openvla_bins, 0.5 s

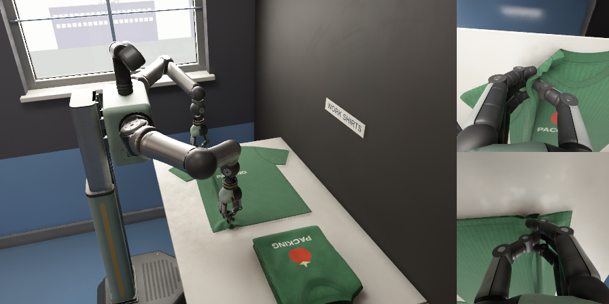R 11 263 1604, 2 87 49, -96 15 -23, 0, tips 0 4 138, 23 -2 142, 0 12 148, -23 -2 141. L -153 -21 2113, 2 87 50, 97 -14 22, 2, tips 0 7 142, 23 -3 143, 0 -13 147, -23 -5 144. Base. Camera 1874, -2 -87 -49

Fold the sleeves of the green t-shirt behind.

131 124 126 128 128 128 1 128 124 131 128 129 130 128 130 130 128 129 130 132 124 127 128 128 128 0 128 127 127 128 128 128 128 129 128 128 129 128 128 128 128
